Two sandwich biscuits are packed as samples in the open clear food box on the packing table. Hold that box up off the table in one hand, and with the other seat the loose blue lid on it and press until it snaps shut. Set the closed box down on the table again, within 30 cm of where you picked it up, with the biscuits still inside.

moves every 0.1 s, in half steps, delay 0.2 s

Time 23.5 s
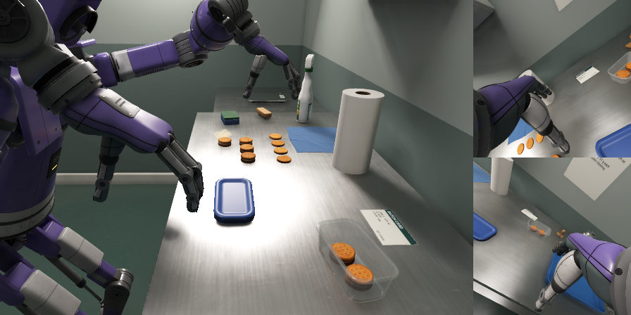C526 R471555336500600500600500502096t515488623i521606624m504606625r487607622e401556303 L521549442500600500400500497096t515512623i521394624m504394625r487393622e464531504

hold
Lt500501499i500498499
Lt500508497i500491496m500495498r500498499
Lt499515492i500485492m500486492r500491495
R500500500 Lt501520487i500479486m500484489r500485490
Lt499517487i500482485m500485488r500483488
Lt500510490i500489489
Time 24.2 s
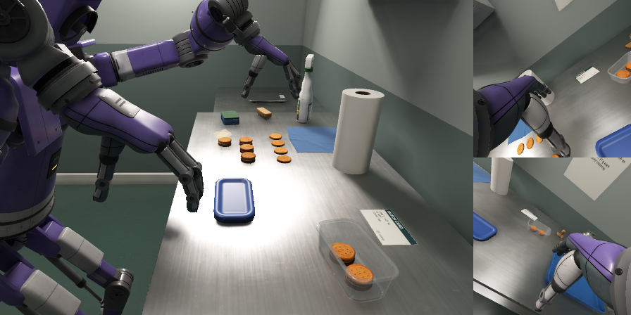C526 R471555336500600500600500502096t515488623i521606624m504606625r487607622e401556303 L521549442500600500400500497096t515523618i521386621m504385621r487388619e464531504

Lm500492494r500492494
Li500498498m500495496r500494495
hold
Rt500499499i500502499
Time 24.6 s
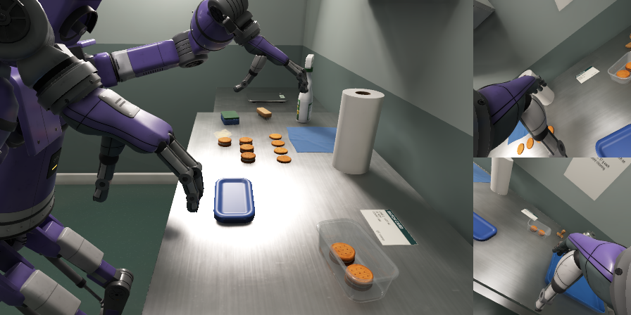C526 R471555336500600500600500503096t515488623i521606624m504606625r487607622e401556303 L521549442500600500400500497096t515536607i521371607m504372610r487372608e464531504

Rt500492497i500509496m500505498r500503499
Rt498485492i500519489m500514492r500510495
Rt499481488i500522484m500516489r500514491
Rt500484487i500517487m500515488r500520485
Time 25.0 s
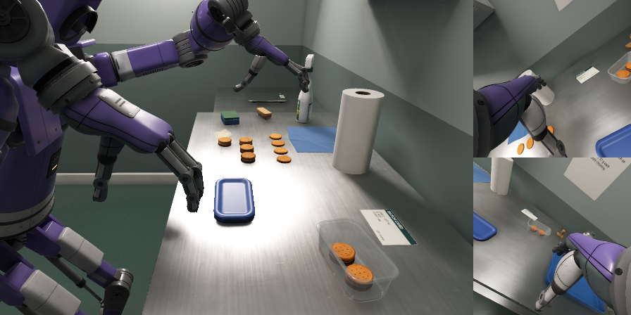C526 R471555336500600500600500503096t515484621i521609623m504609624r487608621e401556303 L521549442500600500400500497096t515536606i521370607m504370608r487369605e464531504

Ri500510490m500512490r500514488
Rt501495494i500504495
Rr500504497
hold
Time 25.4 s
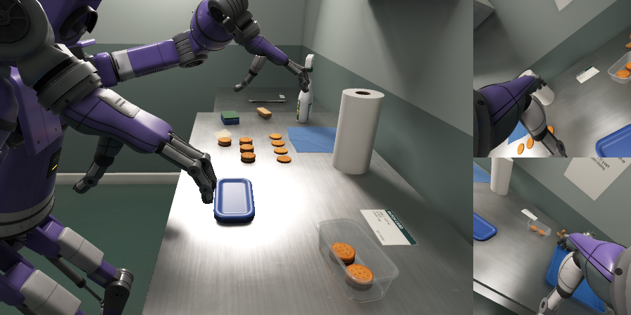C526 R471555336500600500600500503096t515465608i521630608m504628610r487628606e401556303 L521549442500600500400500497096t515536606i521370607m504370608r487369605e464531504

Rr500501499e500502500 Le505512495
Le510534486
Le513548480
Le513544476
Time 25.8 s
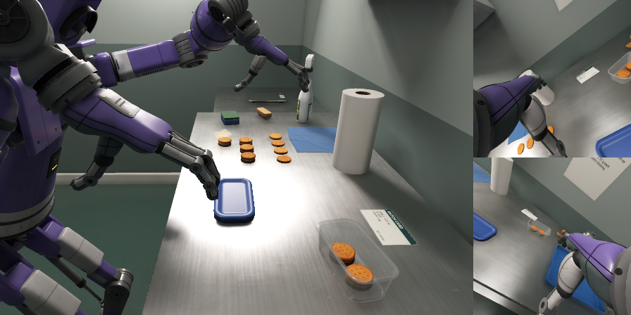C526 R471555336500600500600500502096t515464606i521630607m504630609r487631605e401556303 L521549442500600500400500497096t515536606i521370607m504370608r487369605e465535503

Le511544474
R500502500502500500500t500503504i500496504m500496504r500496504 L498500502500500500500t500497504i500504504m500504504r500504504e507542479
R506508499506498499500t500509508i500491508m500490508r500491508 L497504508494498499500t500491508i500509508m500509508r500510508e502530498
R512516498512494500500t500511510i500488510m500488510r500488510 L494506517487496496500t500488509i500512510m500512510r500513510e492520529
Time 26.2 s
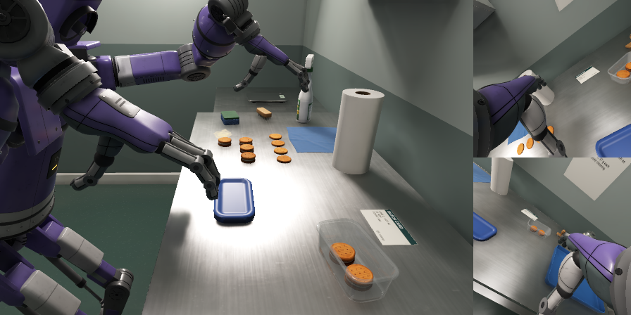C526 R471555336500600500600500502096t515464606i521630607m504630609r487631604e401556304 L521549443500600500400500498096t515536606i521370607m504370608r487369605e468544498

R518528498518490499500t500510507i500489508m500492506r500489508 L488508528479496495500t500490507m500511508r500509506e482518557
R524536497524486499500t500508505i500494504m500494504r500495504 L485510536471496494500t500493505i500507505m500506504r500505504e473526570
R526542496530484498500t500504502i500497501m500498500r500497502 L481514541467494495500i500504502m500502500r500503502e466540575
R530544496532484498500t500492494m500499500 L482516543465494493500t500508494m500501500r500500501
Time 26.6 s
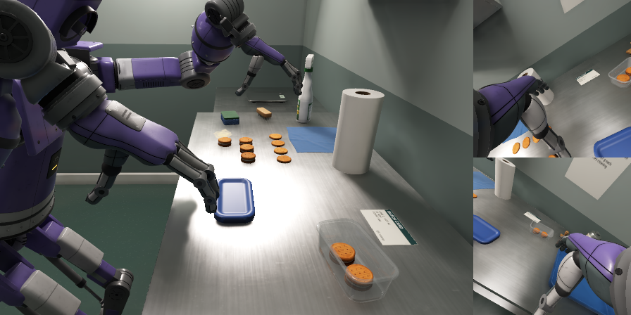C526 R474559336500599511600499508096t515475616i521617618m504618618r487618615e401563305 L519550446504599488400503495096t515524616i521382617m504383619r487382614e464549508

R534546495532484498500t500496498i500499501m500499501 L482516545465494493500t500504497m500501501r500501501
R540548498530484498500t500499499 L480514545465494493500t500501499
R553552503530486498500t500502501 L482514543465494493500t500498501
R566550507526488498500t500504502 L482516543465494493500t500496502
